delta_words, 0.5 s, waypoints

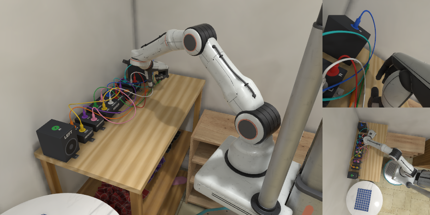R -24 735 1371, 12 98 14, 50 -18 85, 13, tips 24 42 154, 24 91 157, 9 62 105, -14 58 94, -30 55 84. Base. Camera 1620, 0 55 84, 100 -1 0

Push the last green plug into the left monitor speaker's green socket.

R right 8 down 8 away 54 tipaway 11 cw 29 tipleft 14 open 1t500500501i500500500m500500500r500500500l500500500 B500500500
